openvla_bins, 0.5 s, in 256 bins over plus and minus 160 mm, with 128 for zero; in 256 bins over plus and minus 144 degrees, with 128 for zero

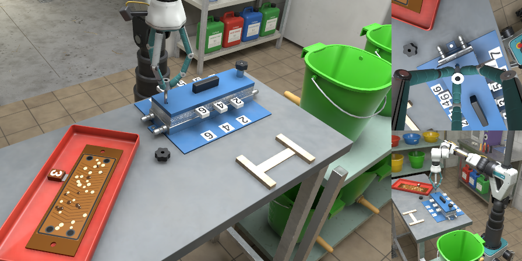R -74 -113 853, -7 77 63, 32 -58 75, 13, tips 0 -11 199, 11 7 199, -14 8 199. Base. Camera 587, 7 -77 -63

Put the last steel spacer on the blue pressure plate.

128 136 134 128 128 128 0 127 127 129 128 128 128 128 128 128 128 128 128
